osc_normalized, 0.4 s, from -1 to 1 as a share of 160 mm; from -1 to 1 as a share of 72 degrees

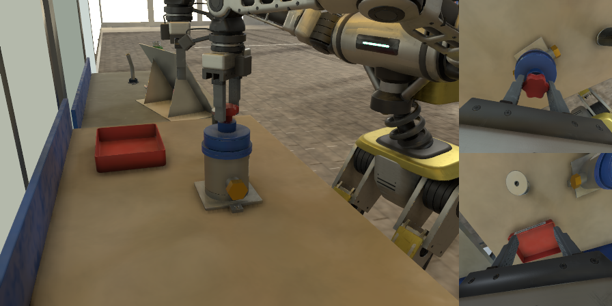R 450 -295 227, 0 0 -100, 35 94 0, 70. L 448 -51 188, 0 0 -100, -84 -55 0, 45. Base. Camera 806 635 417, -43 -82 -38, -88 47 1

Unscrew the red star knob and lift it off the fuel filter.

[0.000, 0.000, 0.000, 0.000, 0.000, 0.000, -0.27, 0.004, 0.001, 0.001, -0.003, 0.004, 0.663, 0.34, 0.000, 0.000, 0.000]
